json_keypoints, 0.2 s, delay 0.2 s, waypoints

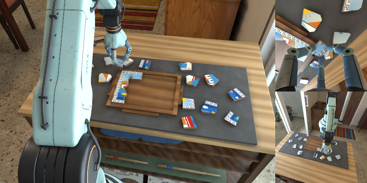R 539 119 75, 1 1 -100, 99 15 1, 37, tips 0 -25 146, 23 12 146, -24 14 146. Base. Camera -158 -209 718, 63 22 -75, 28 -96 -5
{"arm": {"points": [538.5, 118.5, 194.8, 511.1, 115.2, 74.7, 567.3, 123.4, 75.0], "thumb": [0.0, -25.3, 145.6], "index": [22.9, 12.3, 145.6], "middle": [-24.2, 13.7, 146.3]}, "base": [0.0, 0.0, 0.000]}

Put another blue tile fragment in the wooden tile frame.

{"arm": {"points": [527.0, 56.5, 195.2, 506.5, 52.0, 75.2, 547.8, 60.8, 75.3], "thumb": [0.0, -19.5, 143.4], "index": [15.1, 8.7, 142.4], "middle": [-15.2, 8.9, 142.7]}, "base": [-0.2, 0.3, 0.000]}
